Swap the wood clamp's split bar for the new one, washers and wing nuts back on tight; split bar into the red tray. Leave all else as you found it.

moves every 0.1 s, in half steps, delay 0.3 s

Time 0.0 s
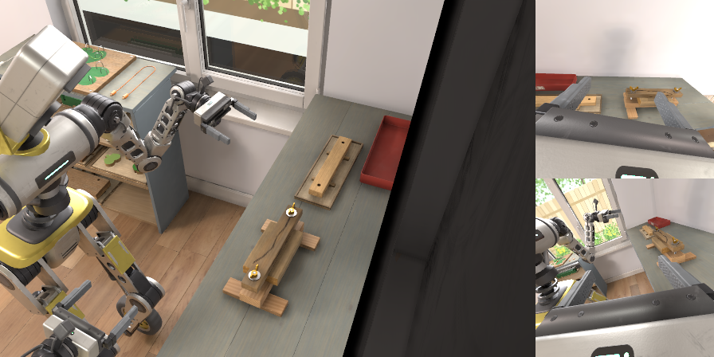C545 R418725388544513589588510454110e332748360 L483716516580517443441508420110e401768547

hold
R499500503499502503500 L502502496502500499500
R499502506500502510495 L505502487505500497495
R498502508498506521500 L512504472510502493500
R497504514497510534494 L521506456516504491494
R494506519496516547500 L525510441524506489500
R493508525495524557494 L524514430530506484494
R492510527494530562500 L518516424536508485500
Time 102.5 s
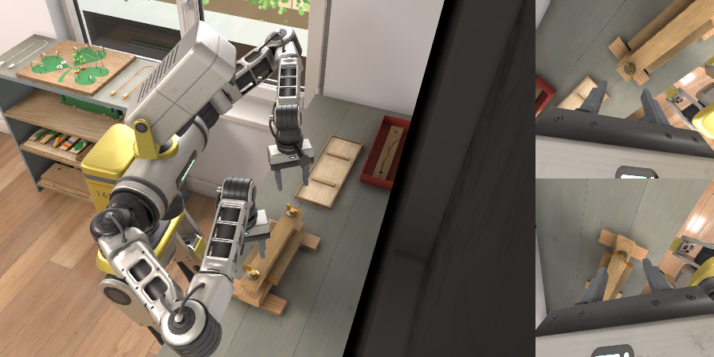C545 R487733419506600500402506482060e467693350 L517733480511599493402510482060e511673553

hold
hold
hold
hold
hold
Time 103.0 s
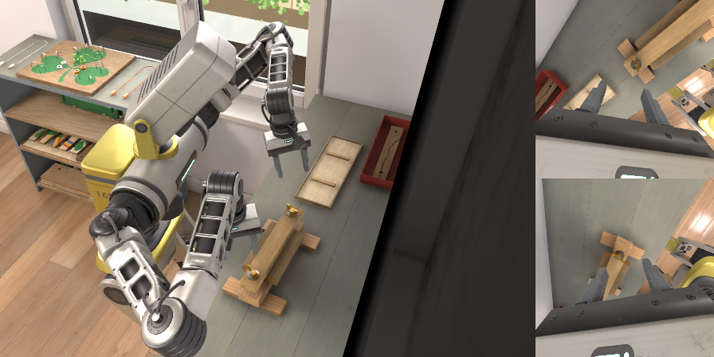C545 R483727416509600501402509482060e461687347 L517727483519598490403517482060e506673561

hold
hold
hold
hold
hold
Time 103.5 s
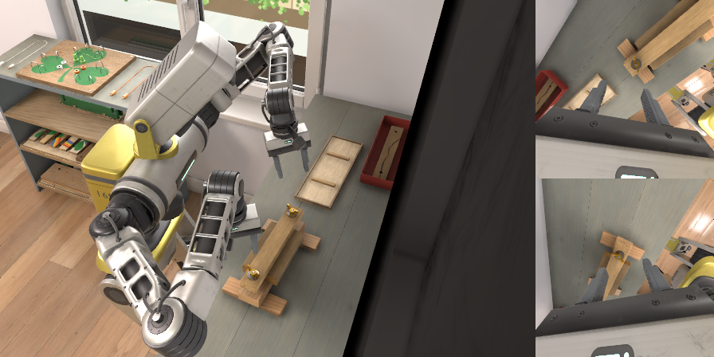C545 R484727416509600501402509482060e461687347 L517727483519598490403516482060e506673561

hold
hold
hold
hold
hold
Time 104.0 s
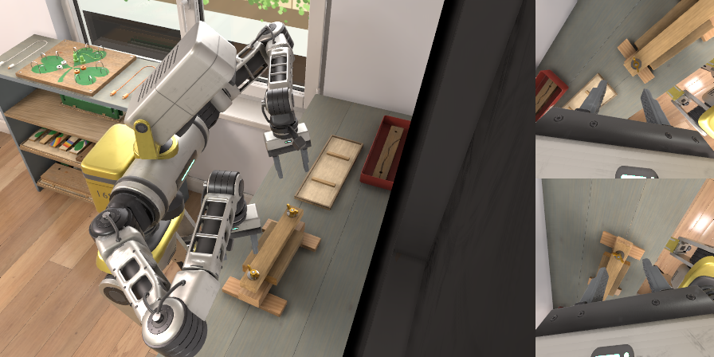C545 R484727416509600501402509482060e461687347 L517727483518598490403516482060e506673561

done
